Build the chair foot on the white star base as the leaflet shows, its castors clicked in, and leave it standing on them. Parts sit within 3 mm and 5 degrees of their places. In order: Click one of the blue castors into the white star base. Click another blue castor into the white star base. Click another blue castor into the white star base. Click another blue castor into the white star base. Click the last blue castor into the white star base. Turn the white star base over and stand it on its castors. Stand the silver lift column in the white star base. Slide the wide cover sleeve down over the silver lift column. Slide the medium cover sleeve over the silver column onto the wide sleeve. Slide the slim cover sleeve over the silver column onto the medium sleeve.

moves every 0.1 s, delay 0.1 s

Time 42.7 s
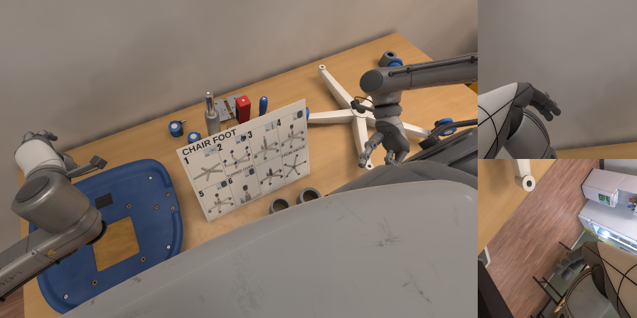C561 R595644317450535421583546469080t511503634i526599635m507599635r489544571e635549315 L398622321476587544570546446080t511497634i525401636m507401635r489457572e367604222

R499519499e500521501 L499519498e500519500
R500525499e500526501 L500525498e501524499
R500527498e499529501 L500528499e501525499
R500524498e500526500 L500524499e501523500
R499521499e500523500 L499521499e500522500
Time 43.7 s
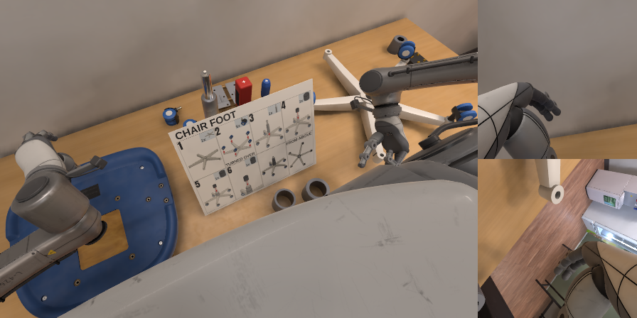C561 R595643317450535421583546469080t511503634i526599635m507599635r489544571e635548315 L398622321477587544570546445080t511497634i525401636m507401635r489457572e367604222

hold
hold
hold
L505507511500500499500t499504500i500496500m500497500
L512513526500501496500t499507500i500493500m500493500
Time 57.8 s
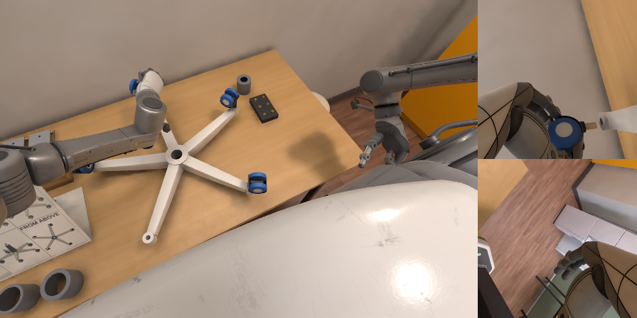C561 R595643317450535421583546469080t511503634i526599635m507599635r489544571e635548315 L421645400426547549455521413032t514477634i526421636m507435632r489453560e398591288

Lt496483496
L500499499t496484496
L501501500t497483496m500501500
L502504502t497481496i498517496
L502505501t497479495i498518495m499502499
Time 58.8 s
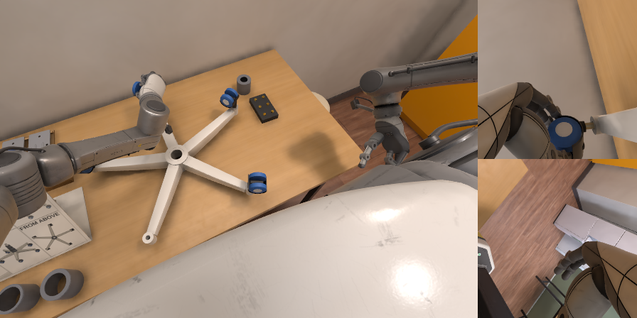C561 R594643317450535421583546469080t511503634i526599635m507599635r489544571e635548315 L421650401426547549455521413032t514476634i526420636m507435632r489453560e402594288

L500505499t495482496i498517496m500500501
Lt495483496
Lt495483496i497517496m500499501
Lt495484496i497516496
L499500499t496485497i498515497m500498501
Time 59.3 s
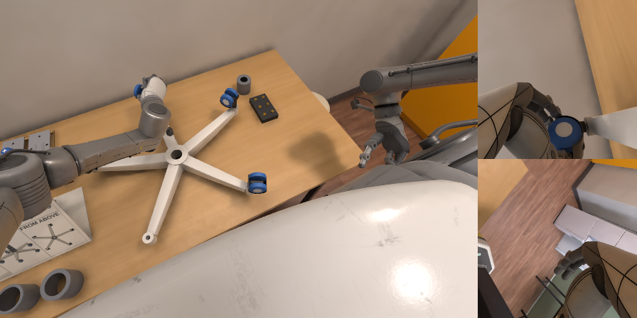C561 R594643317450535421583546469080t511503634i526599635m507599635r489544571e635548315 L421652401427547549455521413032t514476634i526421636m506436632r489453560e402595288

L499503500499500499500t495485497
L498507501497500498500t495485497i498516497
L497511503495500497500t495485497
L496513504494500497500t495485497i497517496
L497513504493500497500t495486497i498515497e509498507
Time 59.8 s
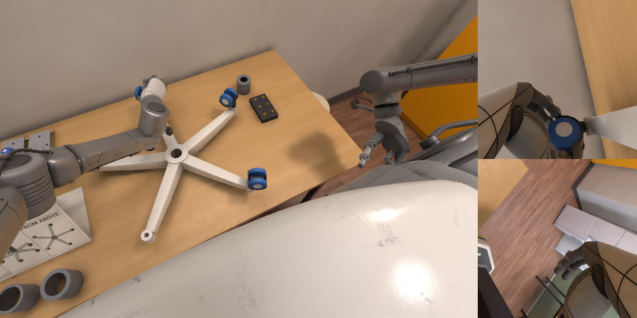C561 R594643317450535421583546469080t511503634i526599635m507599635r489544571e635548315 L420656403428552546456517412032t514476634i526420636m506435633r489453560e405595289

L497512504493500496500t496487498m501498501
L498511503495500497500t496488498i498514497
L497511501496500498500t496488498
L498512500497500499500t496489497m500499500
L497513499497500500500t496489497i499513497
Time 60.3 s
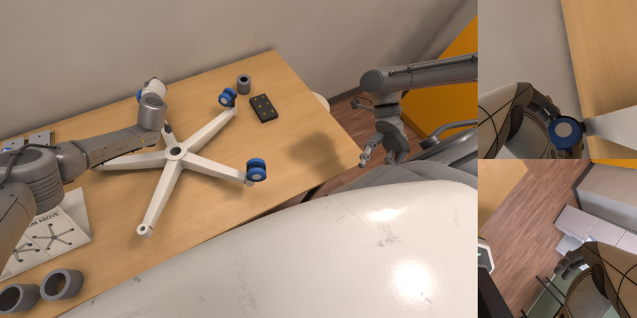C561 R594643317450535421583546469080t511503634i526599635m507599635r489544571e635548315 L419662405429558541457510410034t514478634i525421636m507433633r489453560e408595292

L498513499t498485497i499514497m499501500
L499510499t502474494i499516497m500504499r500501500
L501502498501500498500t504463489i498521495m500509497
L503496497503500498500t504461488i498522494m500509496
L503491495505500500500t504464489i498522494
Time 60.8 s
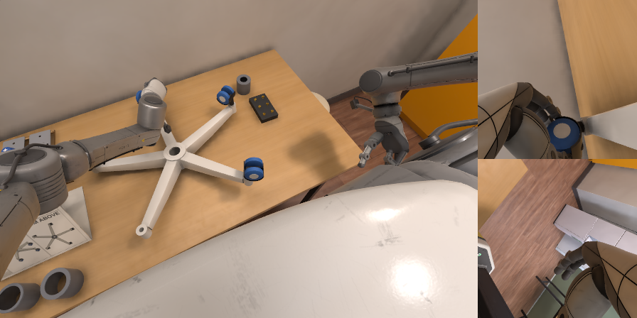C561 R594643317450535421583546469080t511503634i526599635m507599635r489544571e635548315 L419662405430558541456510411033t514477634i526422636m507435632r489454560e408595291

L504485493507500501500t503469491i498520495m499506498
L504481490509500503500t502476494i498517496m500503500r500499500e492498497
L505480489509499504500t501482496i497514497m500500501
L505481490509499504500t501487498i498512498m500498502
L504484491508500503500t501490498i498511497m500496502
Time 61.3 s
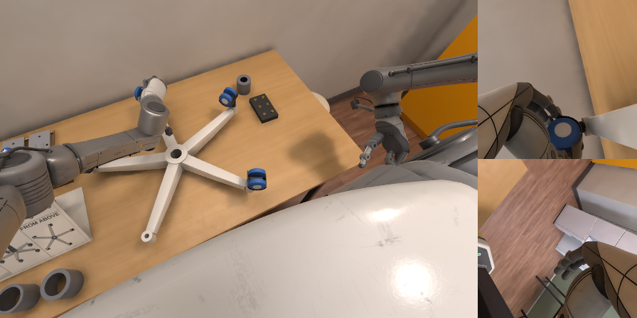C561 R594643317450535421583546469080t511503634i526599635m507599635r489544571e635548315 L421653402427548548455519413033t514477634i527421637m507435632r489453560e403594289

L502490494t501492499i498510498m500495503
L501495496503499500500t501494499i498510498m500496502r500501501
Lt501493499i498512497m500500501
Lt501488498i498514497m500502499
Lt502486498i498515497m500504499
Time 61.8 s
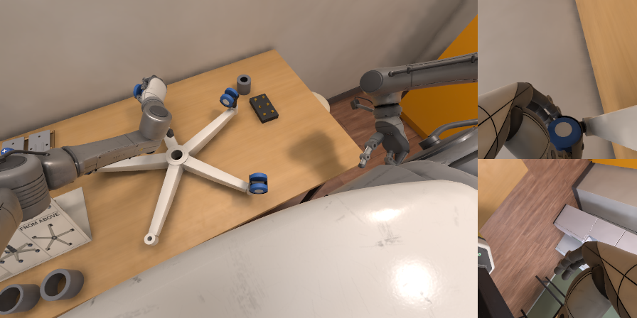C561 R595643317450535421583546469080t511503634i526599635m507599635r489544571e635548315 L421651400426545550455522413035t514477634i527421636m507431635r489454561e402595288

Lt502485497m500503498r500500499
Lt502486497i498514497
R500491498 L500500498500500499500t501494499i499506499m500501500
R500480498 L499502499t500501500i499500500m500499501r500500501
R500473499 L499502499500500499500m500498501
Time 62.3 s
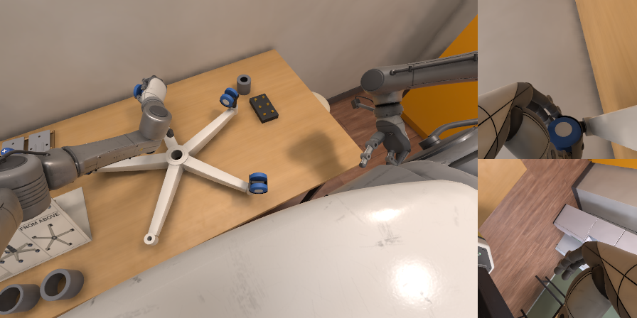C561 R595640317450535421583546469080t511503634i526599635m507599635r489544571e635545314 L421652400426545550456522413035t514477634i527419636m507433634r489454561e402595288

R499473499 L500499498500500499500t500501500i500499500
R499481499 L501498497t500501500m500498500
Lt500502500i500499500m500497500
R500497499 L502498498t499506500i500496499m500493500r500501501
L503497497t499508500i499494499m500486501r500502505
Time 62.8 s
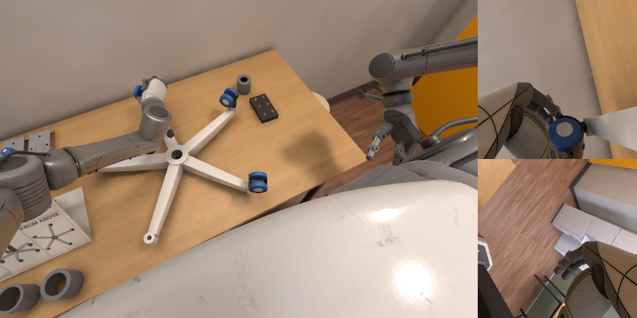C561 R594632317450535421583546469080t511503634i526599635m507599635r489544571e635538314 L422652400426546549456522413042t513480634i527416636m507427634r489454562e402595288

R500499498 L509493492t498510500i499492499m500484501r500501506
L516488487t498510500i499492500m500485501r500501506
L525479481t498510500i500492500m500487500r500501505e495495501
L532470476499500499500t499509500i500492500m500489500e494491502
L523457476495502495500t499505500i500495500e480480500
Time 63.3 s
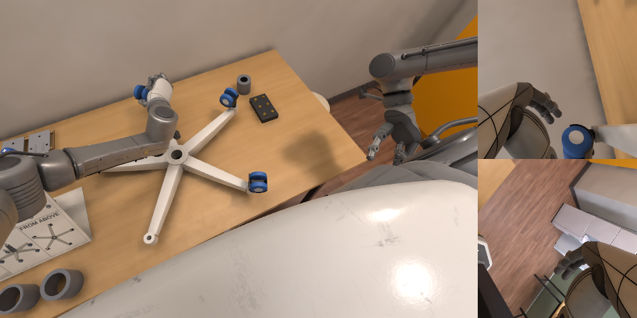C561 R595632317450535421583546469080t511503634i526599635m507599635r489544571e635538314 L430646394427546550455523413073t511494634i526405636m507406635r489456570e400594287

L506444478489505490500t500501500e463465495
L487438480485507486500e450451489
L475436481483508483500e448440485
L470438482484508483500e452436481
L469440484485507485500
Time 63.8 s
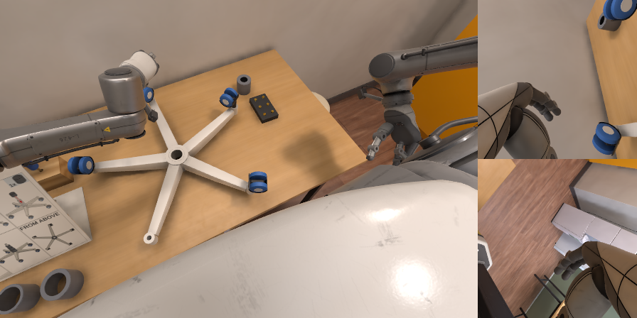C561 R595632317450535421583546468080t511503634i526599635m507599635r489544571e636538314 L427616383447573542449512415080t511497634i526401636m507401635r489457571e376569281

L474448486489505489500
L482459488494502494500
L490475492r500500501
hold
L498498499
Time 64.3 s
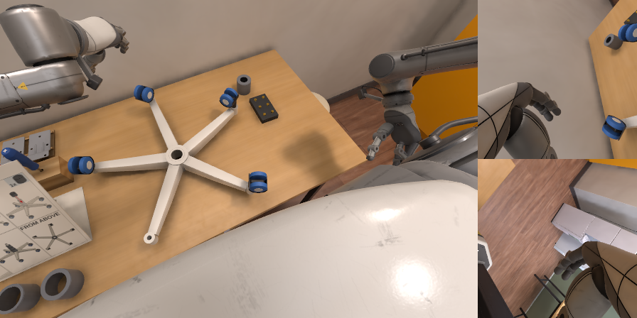C561 R595632317450535421583546469080t511503634i526599635m507599635r489544571e635538314 L419600378456582537446509416080t511497634i526401636m507401635r489457571e367552275

hold
hold
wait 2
R499498499
hold
hold
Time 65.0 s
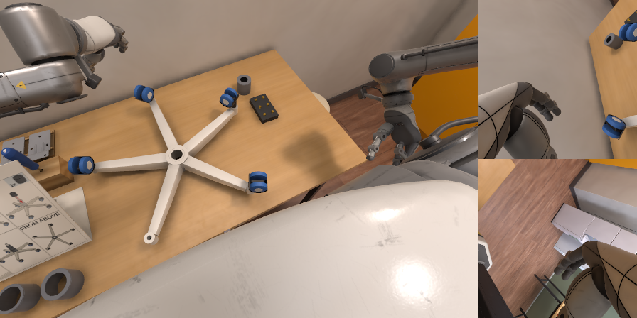C561 R594632317450535421583546469080t511503634i526599635m507599635r489544571e635538314 L419600379456582536446509416080t511497634i526401636m507401635r489457572e367552275

R500499499
hold
B500501500
B501506500
B503515500
B505525500
B506534500
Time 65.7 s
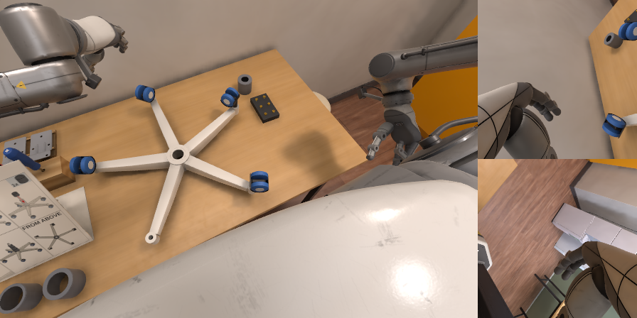C561 R594633317450535421583547468080t511503634i526599635m507599635r489544571e634538313 L419599378456582536446508416080t511497634i526401636m507401635r489457572e365552274

B507542500
B509550500
B511556501
B512562501
B512566501
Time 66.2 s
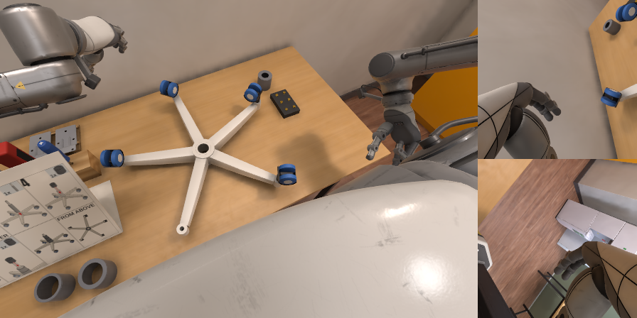C561 R594632317450535421583546469080t511503634i526599635m507599635r489544571e632538313 L419600378456582536446509416080t511497634i526401636m507401635r489457572e363552274

B513570500
B513571500
L500498498 B513571501
B513570501
B513569501
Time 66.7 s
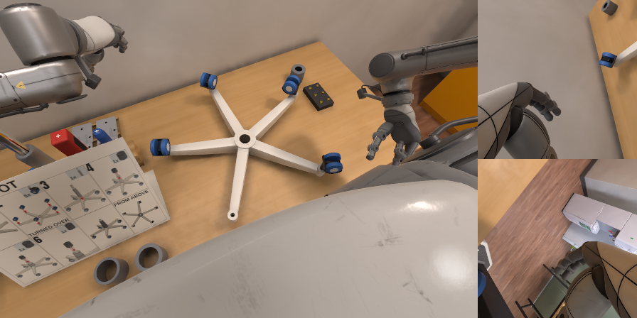C561 R595632317450535421583546469080t511503634i526599635m507599635r489544571e636538314 L419600378456582536446509416080t511497634i526401636m507401635r489457572e367552275

B512565500
B510559500
B509553500
B508546501
B507538501
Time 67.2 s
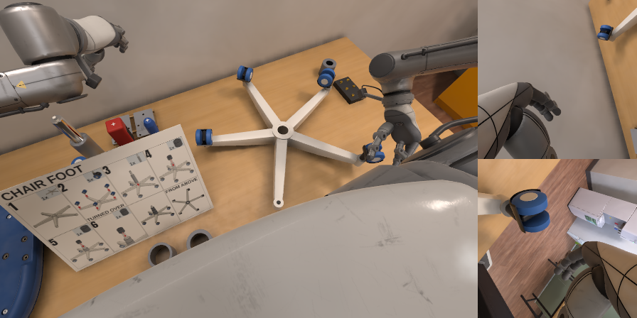C561 R595632317450535421583546469080t511503634i526599635m507599635r489544571e637538314 L420600379456582536446509416080t511497634i526401636m507401635r489457572e368552275

B506530500
B504520500
B502511500
hold
hold
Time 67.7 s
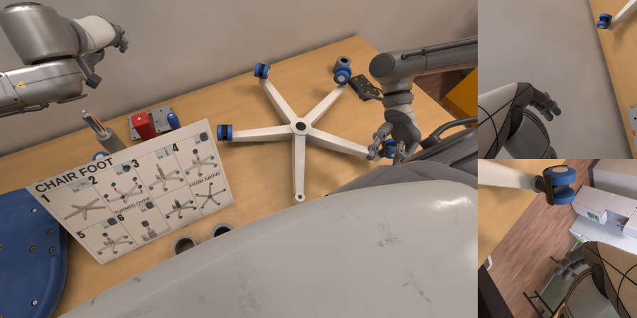C561 R595632317450535421583546469080t511503634i526599635m507599635r489544571e637538314 L420600379457582536446509416080t511497634i526401636m507401635r489457572e368552275

hold
hold
hold
hold
hold
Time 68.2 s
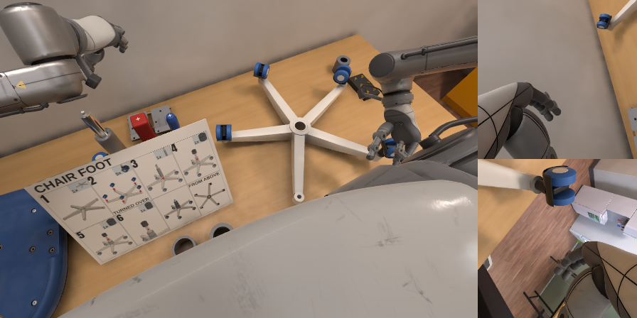C561 R595632317450535421583546469080t511503634i526599635m507599635r489544571e636538314 L419600378456582536446509416080t511497634i526401636m507401635r489457572e367552275

hold
L498500499t500502500i500499500m500498500
L490507498499501498500t499505500i500495500m500495500
L478516498496502496500t499506500i500494500m500494500
L464522501491504492500
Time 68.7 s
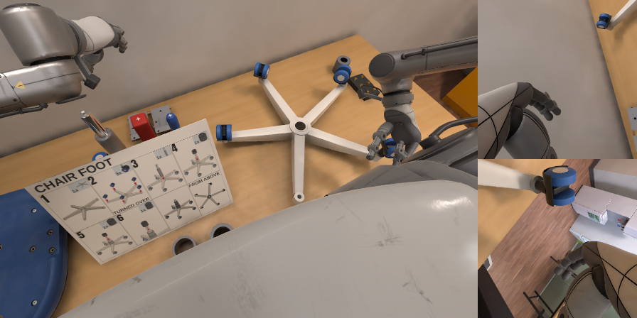C561 R594632317450535421583546469080t511503634i526599635m507599635r489544571e635538314 L416602378458583536446508416087t510500634i526398636m507398635r489457572e365552272

L455525504488506488500
L452528500486507485500m500499500
Re500503500 L455532492485507484500e498482498
L462535482486506485500e498497497
L470539473487506486500e497515494
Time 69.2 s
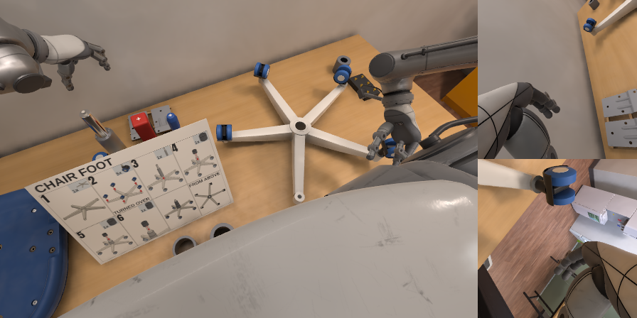C561 R595632317450535421583546469080t511503634i526599635m507599635r489544571e636538314 L396617377481597518438502422093t510503634i526395636m507395635r489457572e362545268

L478541466488506487500e497523493
L484543463488506488500e498529491
L489542462490505490500
L493544461491505491500
L494543462492504493500
